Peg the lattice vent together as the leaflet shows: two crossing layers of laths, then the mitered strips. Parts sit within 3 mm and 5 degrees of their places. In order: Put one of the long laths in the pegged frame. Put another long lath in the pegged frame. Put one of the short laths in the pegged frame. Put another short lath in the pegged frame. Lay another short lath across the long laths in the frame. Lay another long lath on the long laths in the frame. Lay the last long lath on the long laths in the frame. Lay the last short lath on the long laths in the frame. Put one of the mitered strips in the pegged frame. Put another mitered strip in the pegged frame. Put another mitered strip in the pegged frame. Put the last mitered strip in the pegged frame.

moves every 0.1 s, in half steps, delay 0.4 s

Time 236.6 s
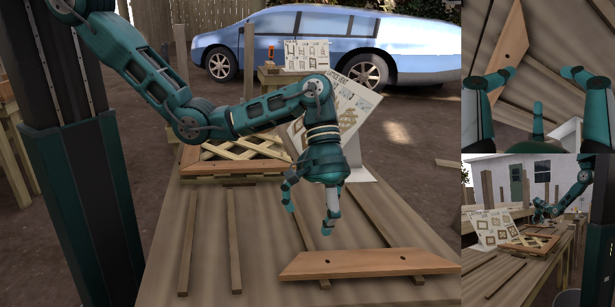C526 R546593370500600500489500599086t500449653i545526652m456526653e481553406

R503504497
hold
hold
hold
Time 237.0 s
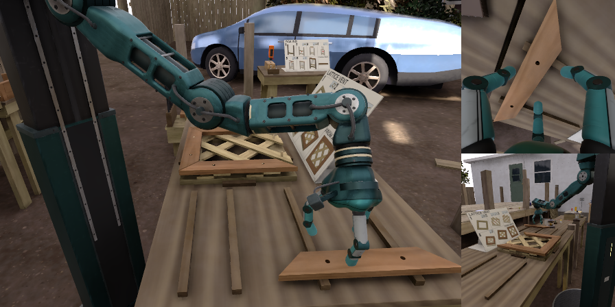C526 R553596358499600500496500600086t500449653i545526652m456526653e490540397

R500512500
R501524501
R501536501
R501540501
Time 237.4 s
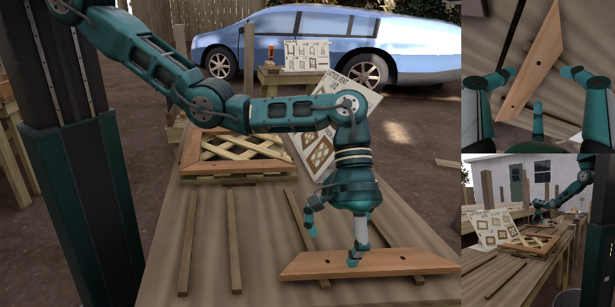C526 R553596358500600500496500600086t500449653i545526652m456526653e490540397

R500534500
R500524500t500503500i498499500m502499500
R500516500i496498500m504498500
R500514500t500508499i489494499m511494499
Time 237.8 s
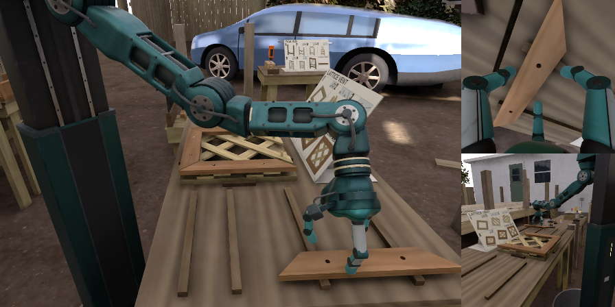C526 R553602358500600500496500600086t500449653i545526652m456526653e490539397

R500510500t500504500i497498500m503498500
R500508500t500499500i496498497m504498497
Rt500499500i501501500m505497493
hold
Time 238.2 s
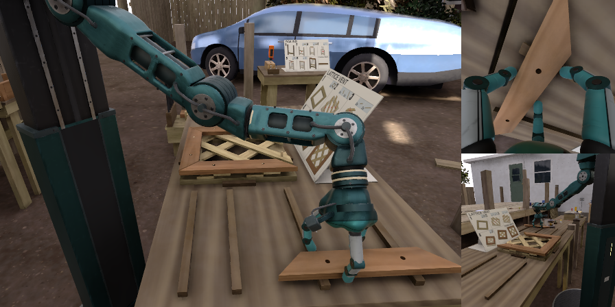C526 R553607358500600500496500600082t500451653i542524652m458524653e491539397

Rm505497493
Rt500504500i495497499m503498500
Rt500512498i486492496m510494499
Rt500519496i477487492m517490497
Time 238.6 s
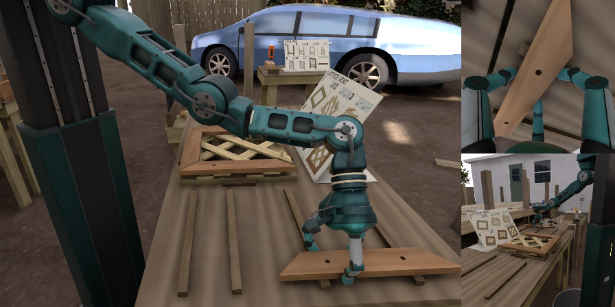C526 R553608358500600500496500600074t500451652i538522651m464521648e491538397

Rt500522495i478487492m520489494
Rt500523495i483490493m517490493
R500498500t500523496i489493496m512492495
R500496500i490492496m511492495
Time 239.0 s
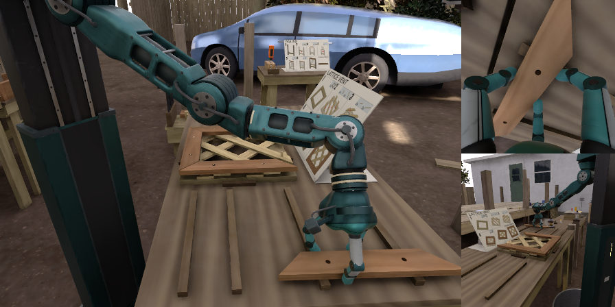C526 R553608358500600500496500600067t500451652i534520650m467519646e491538397

R500482500i490492496m511491495
R497464500500498500500i490491496m510491495
R484454507499494499500i491491496m510490495
R464454515500486500500i491490496m510490495
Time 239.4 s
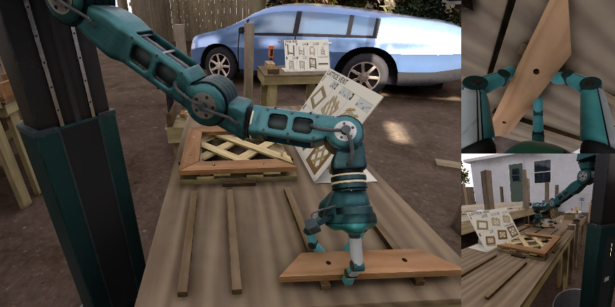C526 R553608358500600500496500600061t500450652i528516648m472516646e491538397

R446458525500478500500i492490496m509489495
R429462533501470499500i492489496m509488495
R413472543501462499500t500524495i492489496m508488495
R403476555501456501500i493488496m508487495
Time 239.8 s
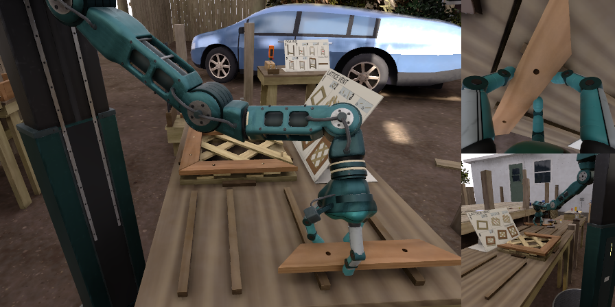C526 R551601359500600500493500600061t500449652i528516648m472516646e488542398

R400478572500450503500i493488496m508487495
R407480590501444501500i494488496m507487495
R421484605501440501500i494488496m507487495
R443486619501440501500i495488496m507486495
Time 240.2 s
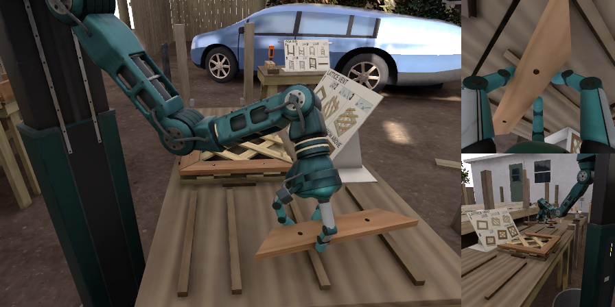C526 R536594366501600500470500595060t500449652i528516648m472516646e474558403

R467490630501444501500i495488497m506486495
R491494637501448501500i495488497m506486495
R509498639501450501500i496488497m506486495
R526500639503454500500i496488497m505486495
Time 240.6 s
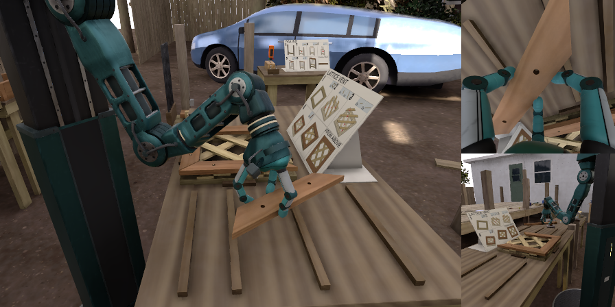C526 R517590385500600500435501576061t500449652i528516648m472516646e455570411

R536502638503458500500i497487497m505486495
R545502635503462500500i497487498m505486496
R550502632503464500500i497487498m505486496
R555504634503464500500i497486498m505486496
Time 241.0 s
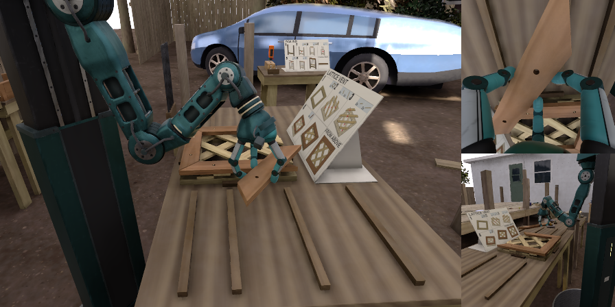C526 R516589413500600499412500547061t500449652i528516648m472516646e448572420

R557506631501466499500i497486497m505486496
R556508627503468497500i497486497m505486496
R553510618503470497500i497486497m505486496
R545512595503476500500i497486497m505486496
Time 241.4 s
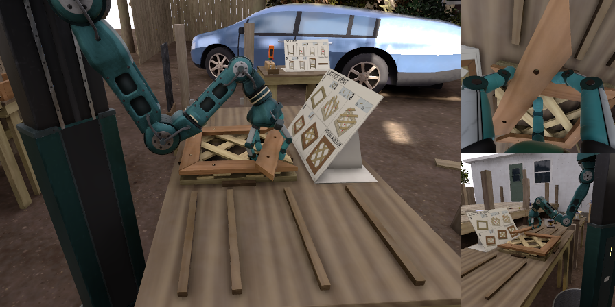C526 R524589440499600499402499522061t500450652i529517648m472516645e454570428

R529510561503484500500i498487498m505486496
R515508530i498487498m505486496
R505504511503498497500i498487498m505486496
R503502503i498487498m505486496
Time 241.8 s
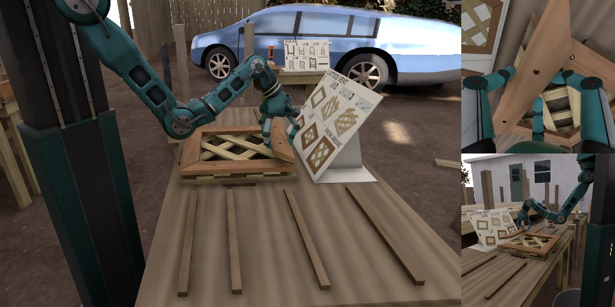C526 R535592465499600499400499499061t500450652i529516648m472516645e464564438

Ri498486498m505486496
Ri498487498m505486496
Ri498487498m505486496
Ri498487498m505486496
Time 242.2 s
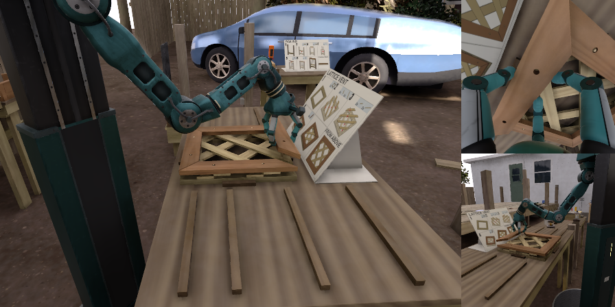C526 R538593471500600500400499494061t500450652i529517648m472516645e467561442

Ri498487498m505486496
Ri498487498m505486496
R497500500i498487498m505486496
R497504500501500499500i498487498m505486496
R497508500i498487498m505486496
R497514500501500496500i498487498m505486496
R494516500i498487498m505486496
